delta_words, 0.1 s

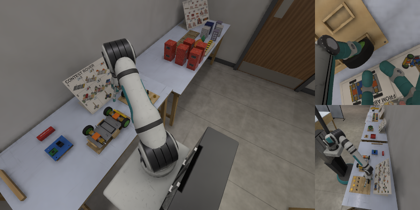R -280 777 702, 1 100 -1, -84 1 54, 39, tips 0 -28 146, 112 -36 129, 16 22 146, -16 22 146, -112 -36 130. Base. Camera 1735, 0 81 59, 100 0 0

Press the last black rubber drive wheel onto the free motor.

R right 10 down 2 away 21 tipaway 1 open 1t500500501i500500499m500500500r500500500l500500500 B500500500
